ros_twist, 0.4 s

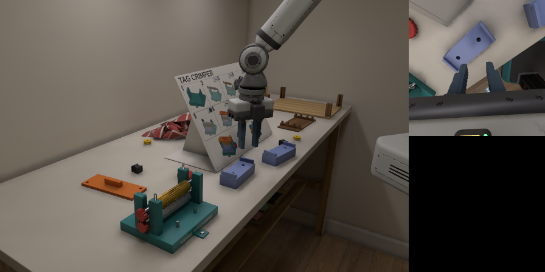R 328 455 110, -1 1 -100, 3 -100 -1, 30. Base. Camera -431 866 437, 88 -33 -34, -34 -94 2

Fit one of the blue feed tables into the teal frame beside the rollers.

twist: {linear: {x: 0.112, y: -0.210, z: -0.038}, angular: {x: 0.00, y: 0.00, z: 0.70}}
gripper: {position: 0.030}
cmd_vel: {linear: {x: 0.000, y: 0.000}, angular: {z: 0.000}}
